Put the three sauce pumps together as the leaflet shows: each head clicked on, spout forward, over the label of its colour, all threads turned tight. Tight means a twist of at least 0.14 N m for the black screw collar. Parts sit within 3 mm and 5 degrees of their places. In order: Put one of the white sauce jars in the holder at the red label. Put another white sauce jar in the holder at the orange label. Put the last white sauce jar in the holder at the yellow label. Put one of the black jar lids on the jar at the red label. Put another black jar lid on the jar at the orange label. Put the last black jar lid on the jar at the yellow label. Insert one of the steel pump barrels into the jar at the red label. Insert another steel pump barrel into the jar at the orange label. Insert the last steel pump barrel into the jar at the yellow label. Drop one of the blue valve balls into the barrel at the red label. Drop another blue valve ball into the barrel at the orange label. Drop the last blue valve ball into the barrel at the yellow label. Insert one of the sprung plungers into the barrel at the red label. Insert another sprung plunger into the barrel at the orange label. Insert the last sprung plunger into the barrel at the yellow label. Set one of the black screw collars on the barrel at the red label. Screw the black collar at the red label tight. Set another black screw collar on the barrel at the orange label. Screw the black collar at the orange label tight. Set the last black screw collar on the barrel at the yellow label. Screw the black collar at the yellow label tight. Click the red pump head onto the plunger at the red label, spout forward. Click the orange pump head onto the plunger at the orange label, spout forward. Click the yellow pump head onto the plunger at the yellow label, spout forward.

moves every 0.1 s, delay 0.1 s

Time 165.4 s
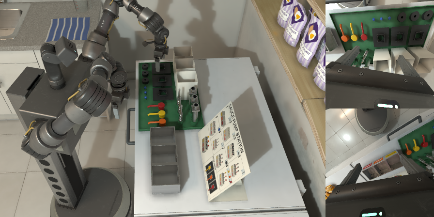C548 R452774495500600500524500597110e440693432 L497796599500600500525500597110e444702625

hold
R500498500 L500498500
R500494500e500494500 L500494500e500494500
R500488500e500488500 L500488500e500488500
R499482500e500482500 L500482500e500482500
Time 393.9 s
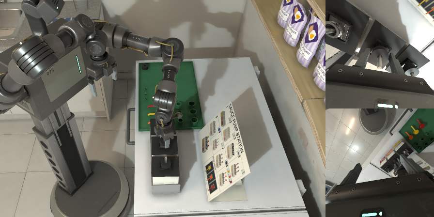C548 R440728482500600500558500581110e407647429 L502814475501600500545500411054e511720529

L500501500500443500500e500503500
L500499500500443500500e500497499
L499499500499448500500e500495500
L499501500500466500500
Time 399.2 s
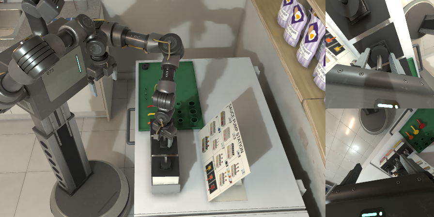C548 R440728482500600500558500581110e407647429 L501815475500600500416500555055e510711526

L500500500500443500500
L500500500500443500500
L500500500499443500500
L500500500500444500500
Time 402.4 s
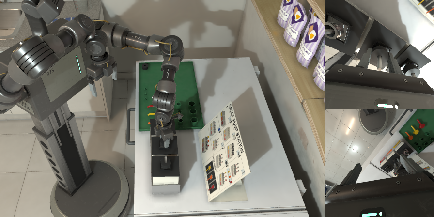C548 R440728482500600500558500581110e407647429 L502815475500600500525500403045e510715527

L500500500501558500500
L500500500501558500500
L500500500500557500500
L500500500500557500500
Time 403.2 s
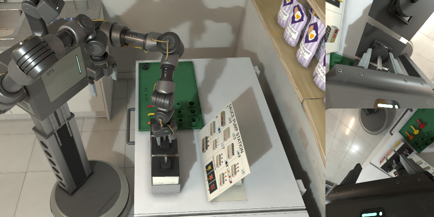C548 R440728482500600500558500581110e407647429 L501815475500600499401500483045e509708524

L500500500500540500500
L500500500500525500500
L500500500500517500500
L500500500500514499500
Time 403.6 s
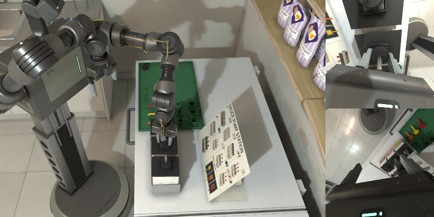C548 R440728482500600500558500581110e407647429 L501815475499600500406500533045e508708524

L500500500500511499500
L501500500500508500500
L501500500500506500500
L500500500500498500500
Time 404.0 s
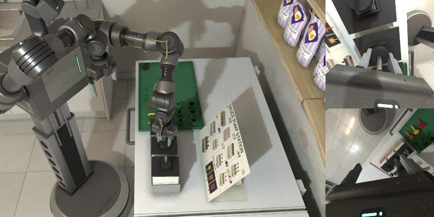C548 R440728482500600500558500581110e407647429 L501815475499600500411499546045e508707523

hold
hold
hold
hold
L500500499
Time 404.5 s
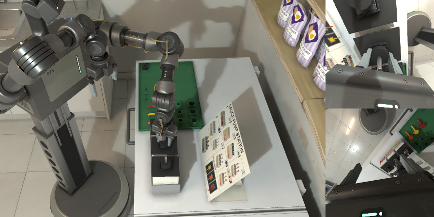C548 R440728482500600500558500581110e407647429 L501815475499600500410499544045e508707523

hold
L500500498
L500500499500500499510
L500500499500500499509
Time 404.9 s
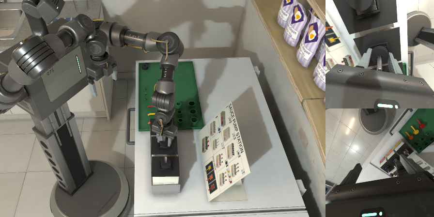C548 R440728482500600500558500581110e407647429 L501815475499600500410499544045e508707523

hold
hold
L499498501
L499486501
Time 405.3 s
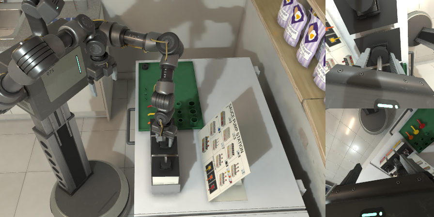C548 R440728482500600500558500581110e407647429 L501815474500600500410500544054e508707523

L500474503500499500500
L499471518500494500500
L497475536500488500504
L496489550500481500500
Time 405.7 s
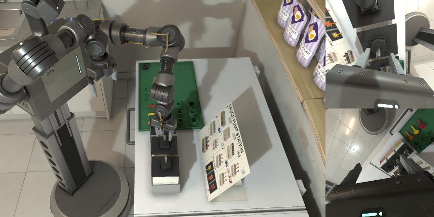C548 R440728482500600500558500581110e407647429 L501806479500600500408500539054e509701527

L495502557500477500500
L495511560500475500500e513517556
L496512559500475500500
L495514558501475501500e506522557
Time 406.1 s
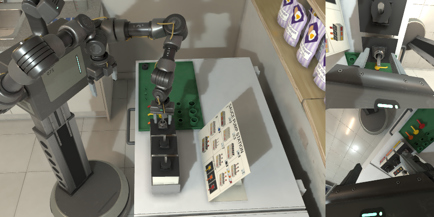C548 R440728483500600500558500581110e407647429 L499806503501600499400501507058e514701548

L495513557501476501500e501523557
L495514558500476500500e497520561
L495514558500476500500e492518561
L495514557500476500500e488520562
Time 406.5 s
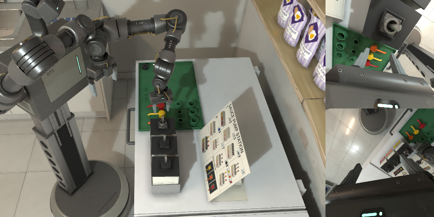C548 R440728482500600500558500581110e407648429 L498812526500600499404500472058e515710573

L495515558501475500500
L496514557500475500500
L494515557500475500500
L493514557500476500500e465512561
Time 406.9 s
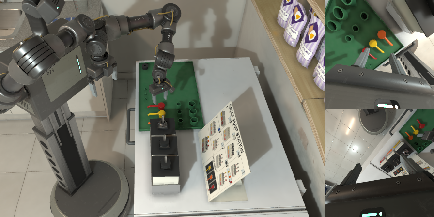C548 R440728482500600500558500581110e407647429 L496818550500600500420500440058e509717598

L492514557501476500500e462511558
L492514557500476500500e458505553
L491514556500476500500
L489514556500475500500
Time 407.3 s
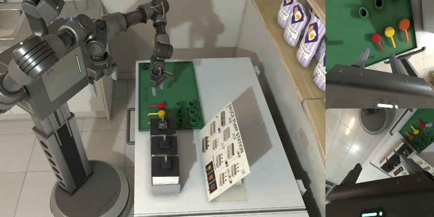C548 R440728482500600500558500581110e407647429 L493824574500600500445500416058e493721623

L487514555500475500500
L486514556500476500500
L485514556500476500500
L485514555500476500500e465489521
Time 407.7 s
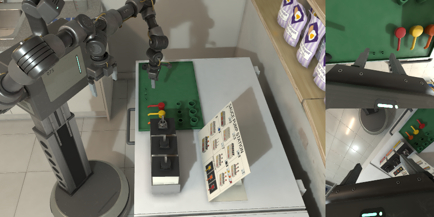C548 R440728482500600500558500581110e407647429 L488830598500600500478500402058e474719639

L485514556501475500500e471487515
L485514556501475500500e476486511
L486514555500476499500e484487507
L485514555500476499500e494488502
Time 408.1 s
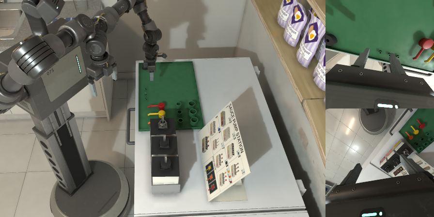C548 R440728482500600500558500581110e407647429 L482836621500600500514500401058e462715647

L485514555500476500500e504490498
L486514555500476500500e510494495
L486514555500475500500e515501493
L485515555500475500500e520509490
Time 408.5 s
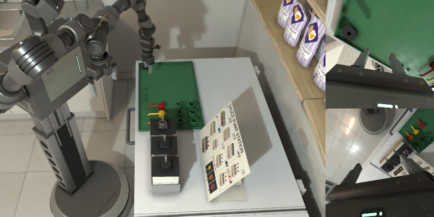C548 R440728482500600500558500581110e407647429 L476842644500600500547500412058e462711646

L486513553501476499500e524518488
L488511545501481499500e523523488
L491508534500485499500e518524489
L495505518500491499500
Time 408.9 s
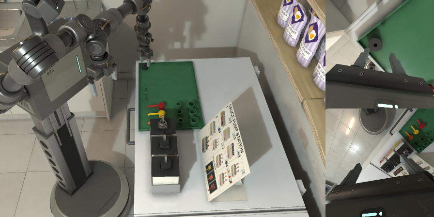C548 R440728482500600500558500581110e407647429 L471847663500600501570501429058e471717642

hold
hold
hold
hold
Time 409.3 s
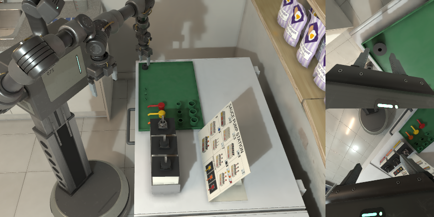C548 R440728482500600500558500581110e407647429 L470848668500600500575500434058e474721640

L501506500
L501512500
L500514500
L500512500e503516496
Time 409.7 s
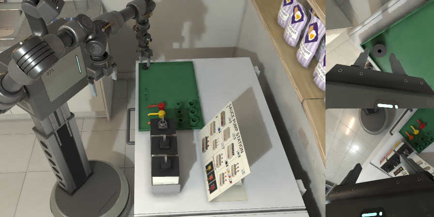C548 R440728482500600500558500581110e407647429 L470851668500600500575500434058e475724639

L500512500e501514497
L499512500e500514497
L500512500e500514497
L500511499
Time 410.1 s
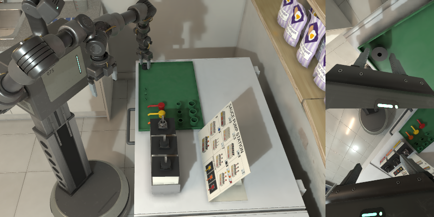C548 R440728482500600500558500581110e407647429 L470856668500600500575500434058e476731637

L500508499
hold
hold
L499499500500500500482
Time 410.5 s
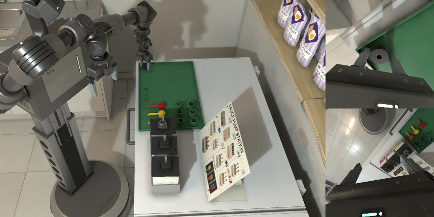C548 R440728482500600500558500581110e407647429 L470859667500600500575500434058e476735636

hold
hold
hold
hold
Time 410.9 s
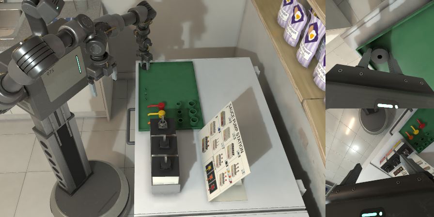C548 R440728482500600500558500581110e407647429 L470859667500600500575500434045e476735636

hold
L500487498500500500494
L502475494500499500500
L506468480500495500500
Re500500499 L510469463500491501500e492451509
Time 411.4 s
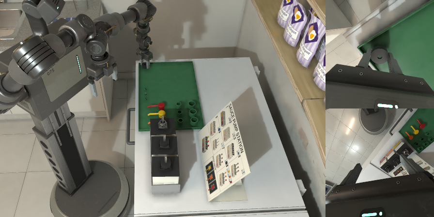C548 R440728483500600500558500581110e407647429 L470854667501600501576500435045e475728638

L513472452500488501500
L515476448500486501500
L516481446499485500500
L515481447499485500500
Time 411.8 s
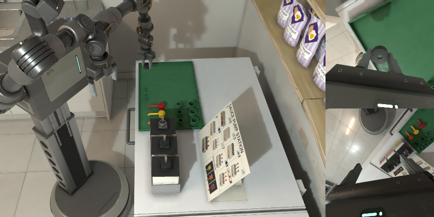C548 R440728482500600500558500581110e407647429 L475843649500600501585501448045e472710641

L515481448499484500500
L515481448500484500500
L515481446500484500500
L515481447500485500500
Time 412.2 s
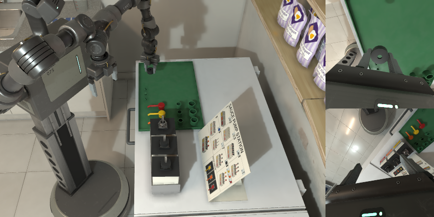C548 R440728483500600500558500581110e407647429 L481835627500600501595500468045e470705641

L515481447500485500500
L515481447500485500500
L514482447499484500500
L514482448500484500500
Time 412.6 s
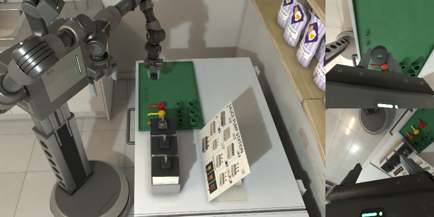C548 R440728482500600500558500581110e407647429 L488827605500600501599500489045e473708640

L514481447500484501500
L513481447500484501500
L511482447500484500500
L509482447500484500500e532532467
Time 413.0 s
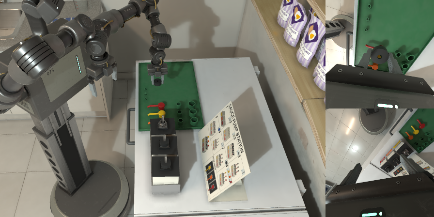C548 R440728482500600500558500581110e407647429 L493819583500600500599500512045e481719634

L507483451500486500500e533524462
L506484455500487500500e533511460
L504485454500487501500e535498455
L503483451500486501500e536488450
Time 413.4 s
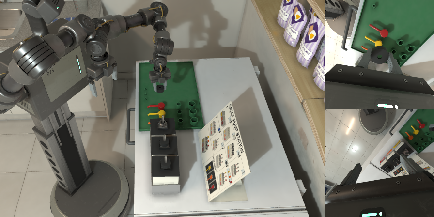C548 R440728482500600500558500581110e407647429 L496812562500600500595500532045e494729620

L504481447500485500500e535482444
L504480445500484500500e532476441
L504480444500484500500e528470439
Re498501500 L503480445500484500500e521467439
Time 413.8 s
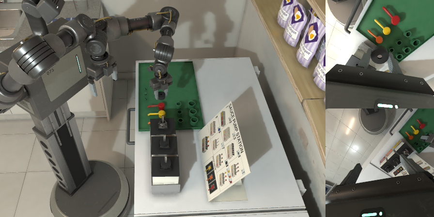C548 R440728482500600500558500581110e407647429 L498804541500600500586500551045e509722598

L503482445500484500500e515465439
L502485444499484500500e509464439
L503489448499485500500e504470445
L503494457499488500500e501483457
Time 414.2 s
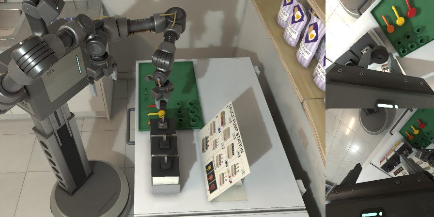C548 R440728482500600500558500581110e407647429 L499797518500600501572500570045e515707572

L502498471500492500500
L500499487500496500500
hold
L500500501
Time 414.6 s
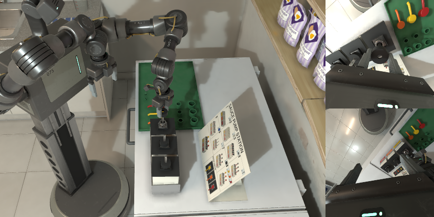C548 R440728482500600500558500581110e407647429 L500796505500600501563500578045e515703558

hold
L500503500
L499511500
L499517500
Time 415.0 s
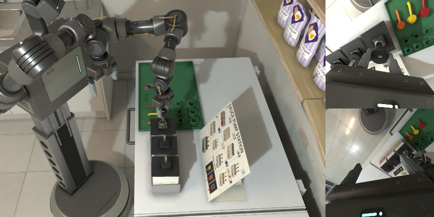C548 R440728483500600500558500581110e407647429 L500796505500600500562500578045e516703559

L499518500
L500517501
L500516501
L500516500
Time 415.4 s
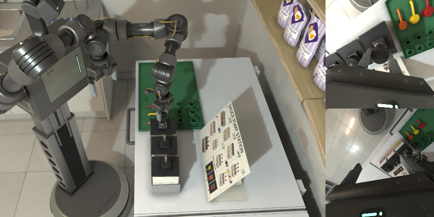C548 R440728482500600500558500581110e407647429 L500803505500600500562500578045e516708558

L499517499
L499516500500502500500
L500512500500505500500
L501507500499510500500
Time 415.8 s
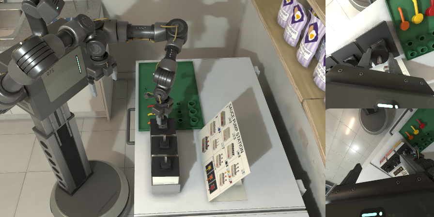C548 R440728482500600500558500581110e407647429 L499810505500600501563500578045e516714557

L500505500499515500500
L499504501500514500500e500499498
L499502501501508500500
hold
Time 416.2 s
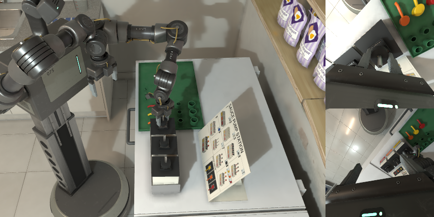C548 R440728482500600500558500581110e407647429 L500813506500600500576500566045e516715556

L500501500
hold
hold
L500501500499522500500
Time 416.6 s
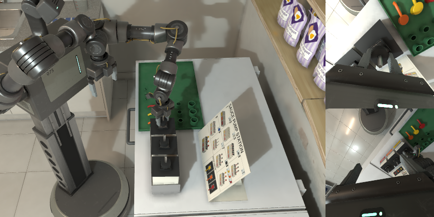C548 R440728482500600500558500581110e407647429 L500813505500600501577500564045e516714556

L500501500500544500500
L500501500500555500500e500495498
L500501500500556500500
L500501500500555500500e500494498
